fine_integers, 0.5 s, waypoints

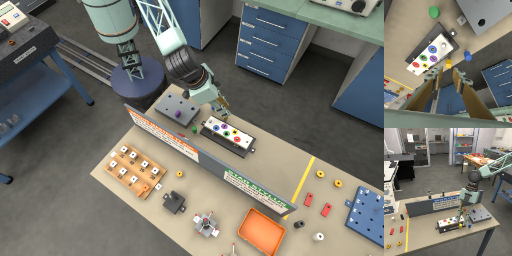R 437 -1016 105, 46 -7 -88, 15 99 0, 36. Base. Camera 204 -1533 930, 7 49 -87, 96 -26 -6
43658,-101624,10504,1962,26495,-449,3558,0,0,0

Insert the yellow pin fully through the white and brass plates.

43750,-101616,7485,1982,26474,-473,3559,9,-13,0
